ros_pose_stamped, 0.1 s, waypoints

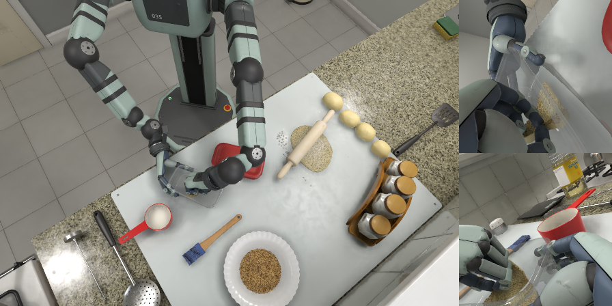R 632 155 936, 31 93 -18, 95 -32 0, 77, tips 12 -6 104, 17 87 105, 4 81 106, -10 81 103. L 655 206 927, 33 -1 -94, 18 98 6, 0, tips 15 -31 91, 17 -44 92, 5 -36 58, -9 -35 51. Camera 862 316 1781, -38 -4 -92, -17 98 3
right_pose: {position: {x: 0.6316, y: 0.1551, z: 0.9355}, orientation: {x: -0.625, y: -0.449, z: -0.518, w: 0.373}}
right_gripper: {position: 0.0770}
right_thumb: {thumb_x: 0.0123, thumb_y: -0.0057, thumb_z: 0.1044}
right_index: {index_x: 0.0171, index_y: 0.0868, index_z: 0.1050}
right_middle: {middle_x: 0.0035, middle_y: 0.0810, middle_z: 0.1062}
right_ring: {ring_x: -0.0104, ring_y: 0.0805, ring_z: 0.1028}
left_pose: {position: {x: 0.6553, y: 0.2065, z: 0.9269}, orientation: {x: 0.095, y: 0.981, z: 0.012, w: 0.168}}
left_gripper: {position: 0.0000}
left_thumb: {thumb_x: 0.0152, thumb_y: -0.0309, thumb_z: 0.0906}
left_index: {index_x: 0.0166, index_y: -0.0435, index_z: 0.0917}
left_middle: {middle_x: 0.0049, middle_y: -0.0364, middle_z: 0.0579}
left_ring: {ring_x: -0.0088, ring_y: -0.0348, ring_z: 0.0513}

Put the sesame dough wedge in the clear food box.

right_pose: {position: {x: 0.6312, y: 0.1553, z: 0.9345}, orientation: {x: -0.623, y: -0.451, z: -0.520, w: 0.371}}
right_gripper: {position: 0.0625}
right_thumb: {thumb_x: 0.0098, thumb_y: 0.0101, thumb_z: 0.1064}
right_index: {index_x: 0.0171, index_y: 0.0812, index_z: 0.1068}
right_middle: {middle_x: 0.0041, middle_y: 0.0751, middle_z: 0.1062}
right_ring: {ring_x: -0.0102, ring_y: 0.0774, ring_z: 0.1030}
left_pose: {position: {x: 0.6554, y: 0.2071, z: 0.9242}, orientation: {x: 0.091, y: 0.981, z: 0.012, w: 0.169}}
left_gripper: {position: 0.0004}
left_thumb: {thumb_x: 0.0153, thumb_y: -0.0337, thumb_z: 0.0892}
left_index: {index_x: 0.0169, index_y: -0.0406, index_z: 0.0901}
left_middle: {middle_x: 0.0049, middle_y: -0.0363, middle_z: 0.0587}
left_ring: {ring_x: -0.0087, ring_y: -0.0348, ring_z: 0.0512}
